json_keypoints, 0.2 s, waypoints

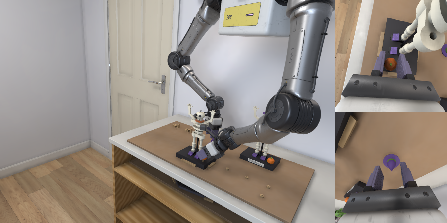R 16 -208 880, 0 0 -100, -6 -100 0, 44. L 157 -34 873, 35 -61 -71, -87 -50 1, 30. Base. Camera 623 754 1366, -32 -89 -32, -94 32 5
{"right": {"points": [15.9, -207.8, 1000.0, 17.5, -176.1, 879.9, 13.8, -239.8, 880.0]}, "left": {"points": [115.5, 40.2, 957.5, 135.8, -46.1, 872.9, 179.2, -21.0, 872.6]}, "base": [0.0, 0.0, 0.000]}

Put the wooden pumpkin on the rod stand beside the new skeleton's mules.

{"right": {"points": [3.7, -207.0, 978.8, 3.4, -175.2, 858.8, 3.7, -239.0, 858.8]}, "left": {"points": [114.9, 40.5, 957.8, 149.1, -38.0, 873.1, 166.5, -27.7, 873.0]}, "base": [0.2, -0.4, 0.000]}
